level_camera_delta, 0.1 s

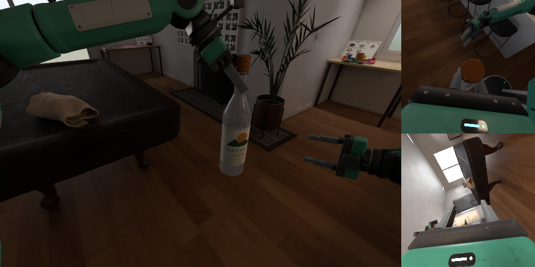R 335 334 454, -79 15 60, 1 97 -22, 62. L 99 134 441, 64 76 -5, -9 0 -100, 28. Base. Head 17 32. Camera 1344, 0 53 85, 100 0 0

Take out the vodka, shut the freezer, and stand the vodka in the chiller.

R500500500 L500497500500500499472 B522499487
